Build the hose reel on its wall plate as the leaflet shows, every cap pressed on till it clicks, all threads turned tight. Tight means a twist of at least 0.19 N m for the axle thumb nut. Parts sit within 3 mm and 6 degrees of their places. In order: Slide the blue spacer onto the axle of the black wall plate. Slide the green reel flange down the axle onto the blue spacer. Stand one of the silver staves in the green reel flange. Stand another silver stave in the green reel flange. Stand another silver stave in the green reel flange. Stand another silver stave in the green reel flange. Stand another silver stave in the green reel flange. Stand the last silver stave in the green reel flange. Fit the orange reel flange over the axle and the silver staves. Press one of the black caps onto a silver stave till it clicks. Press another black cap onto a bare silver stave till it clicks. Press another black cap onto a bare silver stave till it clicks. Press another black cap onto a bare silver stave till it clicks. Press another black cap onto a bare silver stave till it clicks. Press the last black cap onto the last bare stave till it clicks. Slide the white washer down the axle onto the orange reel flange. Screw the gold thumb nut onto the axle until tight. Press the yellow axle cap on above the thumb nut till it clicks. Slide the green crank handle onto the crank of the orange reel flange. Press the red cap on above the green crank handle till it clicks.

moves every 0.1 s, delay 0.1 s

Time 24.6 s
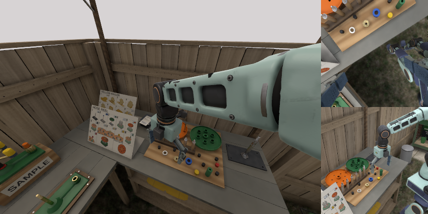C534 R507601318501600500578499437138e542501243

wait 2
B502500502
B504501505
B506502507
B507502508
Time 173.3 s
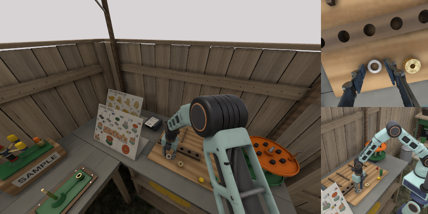C534 R517671354500600500591500459052e533534297

R500500500500500501460
R500500500500500501460
R500500500500500500460
R499500500500500500460
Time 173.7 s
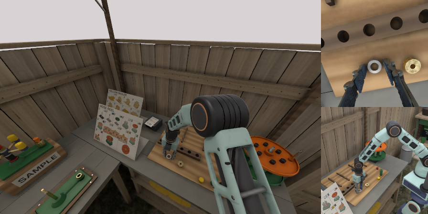C534 R517671354499600500591501459042e534534297

R500500500500500500490
R501500500500500500490
R500500500500500500490
hold
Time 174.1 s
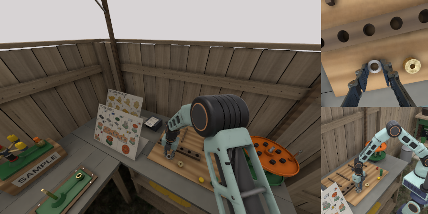C534 R517671354499600500591501459033e534534297

hold
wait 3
R506485500
R513471499
R526463498
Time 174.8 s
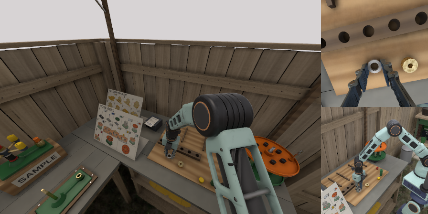C535 R519667354500600500591501459033e535533296

R537464496
R545467497
R548470496
R550473496
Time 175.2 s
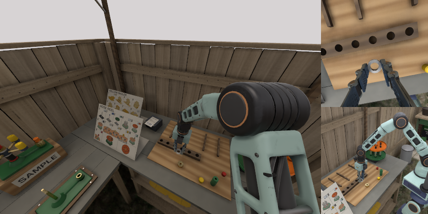C534 R535652353499600501591501459033e543523288

R551475496
R550477496
R550477496
R551476496500500499500
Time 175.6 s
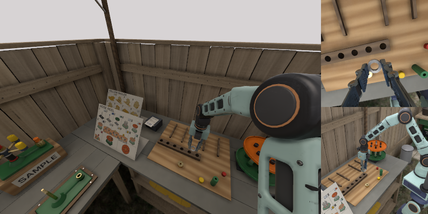C534 R557641351499600500591501459033e553518281

R552476497
R552477496
R551477496
R550477496
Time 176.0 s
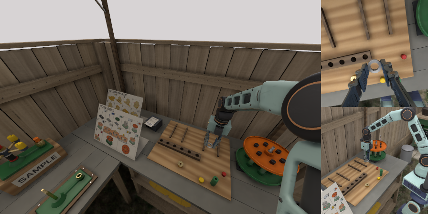C534 R579631349499600500591501459033e561515275

R550476496
R550477496
R551477496
R552479496
